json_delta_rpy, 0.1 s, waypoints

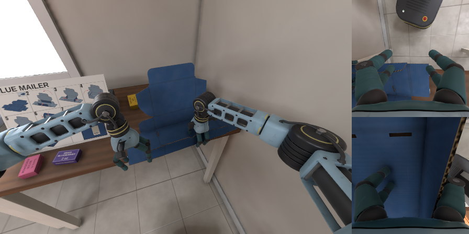R 556 -69 794, 4 2 -100, -90 -42 -4, 71, tips 19 -47 131, 19 41 131, -19 40 131, -19 -44 130. L 373 163 876, -12 -23 -97, -32 93 -18, 70, tips 19 43 131, 19 -43 131, -19 -43 131, -19 43 131. Base. Head 4 42. Camera 132 7 1309, 74 5 -67, 7 -100 0

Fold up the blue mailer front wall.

{"right": {"position": {"x": -5.4, "y": -3.0, "z": -12.6}, "rotation": {"roll": -1.2, "pitch": 2.4, "yaw": -0.3}, "grip": 0.51, "thumb": {"thumb_x": 0.0, "thumb_y": 3.5, "thumb_z": 0.9}, "index": {"index_x": 0.0, "index_y": 0.3, "index_z": 0.0}, "middle": {"middle_x": 0.0, "middle_y": -0.3, "middle_z": 0.1}, "ring": {"ring_x": 0.0, "ring_y": 3.0, "ring_z": 0.9}}, "left": {"position": {"x": 2.5, "y": 0.6, "z": -0.4}, "rotation": {"roll": -0.3, "pitch": 0.1, "yaw": -0.5}, "thumb": {"thumb_x": 0.0, "thumb_y": 0.2, "thumb_z": 0.0}, "index": {"index_x": 0.0, "index_y": -0.5, "index_z": -0.2}, "middle": {"middle_x": 0.0, "middle_y": -0.4, "middle_z": -0.1}, "ring": {"ring_x": 0.0, "ring_y": 0.2, "ring_z": 0.0}}, "base": {"forward": 0.5, "left": -0.6, "turn_left": 0.0}, "head": {"pan": -0.8, "tilt": 0.2}}
